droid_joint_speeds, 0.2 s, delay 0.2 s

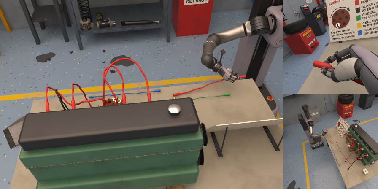R joints 145 126 52 98 -52 -76 7, 361 -366 98, 2 92 -39, 100 -4 -4, 0, tips 15 34 104, 18 56 108, 4 28 62, -8 29 82. Torso joints 582. Base. Camera 1387 -985 1102, -69 4 -72, 10 99 -4

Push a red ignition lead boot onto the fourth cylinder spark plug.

[-0.07, -0.47, 0.67, -0.20, -0.29, -0.42, 0.76, 1.00, 0.000, 0.000, 0.000, 0.000, 0.000, 0.000, 0.000, 0.000, 0.000, 0.000, 0.000, 0.000, 0.000, 0.000, 0.000, 0.00]
